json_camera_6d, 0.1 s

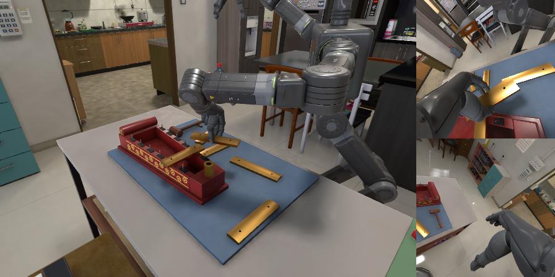R 92 -525 1049, 2 87 49, -96 -12 24, 96, tips 15 -12 123, 21 106 124, 4 106 125, -13 107 122, -28 104 102. L 23 -7 799, 2 87 49, -40 45 -80, 33, tips 15 -23 124, 23 -71 125, 6 -71 125, -10 -43 56, -22 -42 51. Base. Camera 532, -1 -87 -49
{"right": {"position": [0.092, -0.525, 1.049], "rotation": [-0.268, 0.472, -0.840, -0.963, -0.117, 0.242], "gripper": 0.096, "thumb": [0.015, -0.012, 0.123], "index": [0.021, 0.106, 0.124], "middle": [0.004, 0.106, 0.125], "ring": [-0.013, 0.107, 0.122], "little": [-0.028, 0.104, 0.102]}, "left": {"position": [0.023, -0.007, 0.799], "rotation": [0.917, 0.177, -0.356, -0.398, 0.454, -0.797], "gripper": 0.033, "thumb": [0.015, -0.023, 0.124], "index": [0.023, -0.071, 0.125], "middle": [0.006, -0.071, 0.125], "ring": [-0.010, -0.043, 0.056], "little": [-0.022, -0.042, 0.051]}, "base": [0.000, 0.000, 0.000]}

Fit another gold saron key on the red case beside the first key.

{"right": {"position": [0.092, -0.525, 1.049], "rotation": [-0.269, 0.472, -0.840, -0.963, -0.118, 0.242], "gripper": 0.096, "thumb": [0.015, -0.012, 0.123], "index": [0.021, 0.106, 0.124], "middle": [0.004, 0.106, 0.125], "ring": [-0.013, 0.107, 0.122], "little": [-0.028, 0.104, 0.102]}, "left": {"position": [0.001, -0.012, 0.800], "rotation": [0.973, 0.102, -0.209, -0.232, 0.477, -0.847], "gripper": 0.018, "thumb": [0.018, -0.057, 0.112], "index": [0.022, -0.054, 0.120], "middle": [0.005, -0.055, 0.119], "ring": [-0.010, -0.043, 0.056], "little": [-0.021, -0.042, 0.051]}, "base": [0.000, 0.000, 0.000]}
